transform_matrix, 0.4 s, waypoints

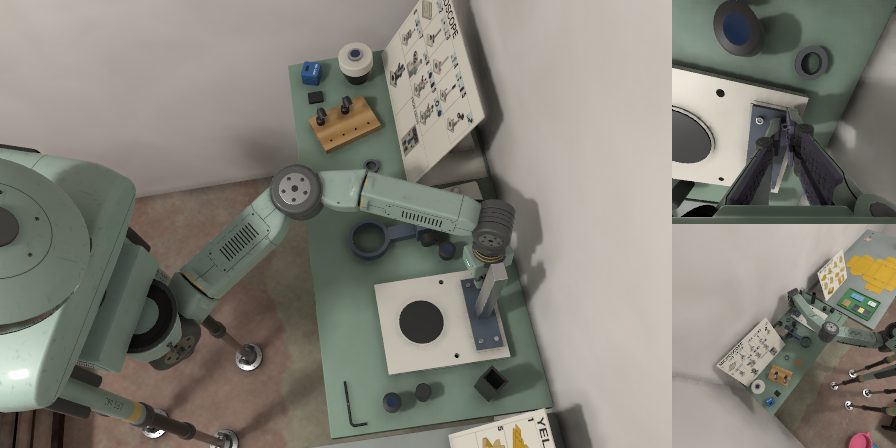R 806 274 49, 5 -8 -100, 85 53 0, 6. Base. Camera 708 -187 1295, -18 39 -90, 97 21 -10
matrix: -0.530 0.847 0.048 0.806 0.843 0.532 -0.078 0.274 -0.091 -0.001 -0.996 0.049; gripper: 0.006
base: 0.000 0.000 0.000

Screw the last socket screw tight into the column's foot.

matrix: -0.098 0.994 0.051 0.805 0.992 0.102 -0.077 0.274 -0.082 0.043 -0.996 0.049; gripper: 0.003
